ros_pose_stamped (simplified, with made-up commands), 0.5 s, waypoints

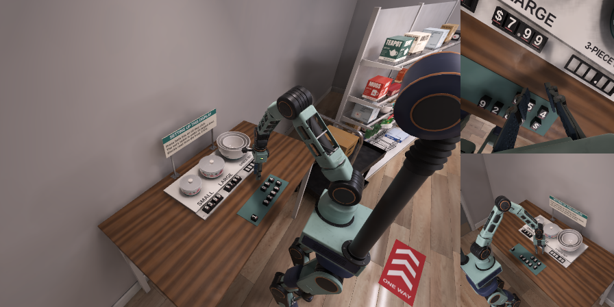R 461 -135 74, 0 0 -100, 71 -70 0, 38. Base. Camera 50 694 944, 46 -63 -62, -81 -59 1
pose: {position: {x: 0.4605, y: -0.1355, z: 0.0737}, orientation: {x: -0.923, y: -0.386, z: 0.000, w: 0.001}}
gripper: {position: 0.0384}
base: {forward: 0.0000, left: 0.0000, turn_left: 0.000}

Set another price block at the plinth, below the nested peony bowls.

pose: {position: {x: 0.3868, y: -0.1742, z: 0.0712}, orientation: {x: -0.994, y: -0.105, z: -0.001, w: -0.001}}
gripper: {position: 0.0354}
